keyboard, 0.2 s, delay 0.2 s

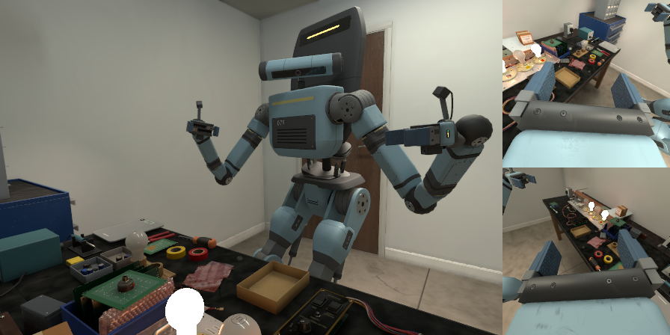R -187 -15 1122, 35 8 -93, -91 -20 -36, 94. L 367 26 696, -100 7 5, 5 3 100, 94. Camera 379, 0 13 99, 100 3 0

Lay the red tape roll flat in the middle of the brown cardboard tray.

R> r19 L> r19
